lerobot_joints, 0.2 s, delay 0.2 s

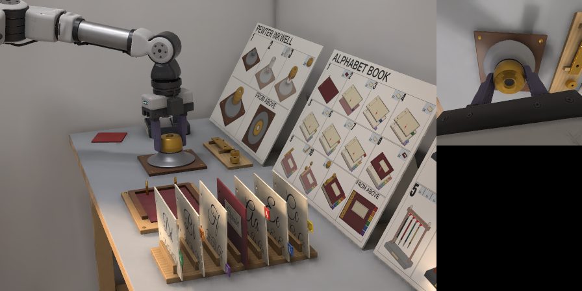R joints -45 95 101 91 85 79 -136, 794 2 51, 1 0 -100, 100 1 1, 54. Torso joints 634. Base. Camera 32 -1422 556, 51 81 -30, 84 -54 -3
{"j1.pos": -44.9, "j2.pos": 95.4, "j3.pos": 101.3, "j4.pos": 91.2, "j5.pos": 85.0, "j6.pos": 78.5, "j7.pos": -136.1, "grip.pos": 49, "t1.pos": 634.4, "forward.pos": 0.0, "left.pos": 0.0, "turn_left.pos": 0.0}

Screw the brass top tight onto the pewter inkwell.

{"j1.pos": -45.1, "j2.pos": 94.7, "j3.pos": 100.6, "j4.pos": 91.5, "j5.pos": 86.1, "j6.pos": 79.3, "j7.pos": -83.4, "grip.pos": 40, "t1.pos": 634.4, "forward.pos": 0.1, "left.pos": 0.0, "turn_left.pos": 0.0}
